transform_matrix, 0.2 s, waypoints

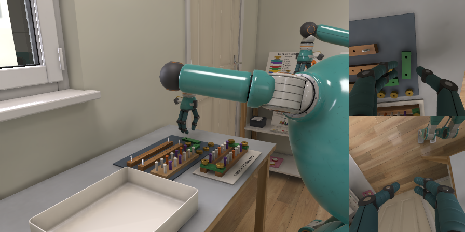R 347 -348 245, 0 0 -100, 0 100 0, 30, tips 0 -24 145, 12 23 147, -12 23 147. L 561 184 66, 0 1 -100, 16 -99 -1, 39, tips 0 29 146, 12 -27 147, -12 -27 147. Base. Camera -333 922 445, 78 -57 -27, -60 -80 -2
right matrix: -1.000 0.001 0.000 0.347 0.001 1.000 0.000 -0.348 0.000 0.000 -1.000 0.245; gripper: 0.030; thumb: 0.000 -0.024 0.145; index: 0.012 0.023 0.147; middle: -0.012 0.023 0.147
left matrix: 0.987 0.162 0.001 0.561 0.162 -0.987 0.008 0.184 0.002 -0.008 -1.000 0.066; gripper: 0.039; thumb: 0.000 0.029 0.146; index: 0.012 -0.027 0.147; middle: -0.012 -0.027 0.147
base: 0.000 0.000 0.000

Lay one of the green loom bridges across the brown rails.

right gripper: 0.029; index: 0.012 0.023 0.146; middle: -0.012 0.023 0.146
left matrix: 0.980 0.201 -0.001 0.559 0.201 -0.979 0.009 0.185 0.001 -0.009 -1.000 0.024
base: 0.000 0.000 -0.001
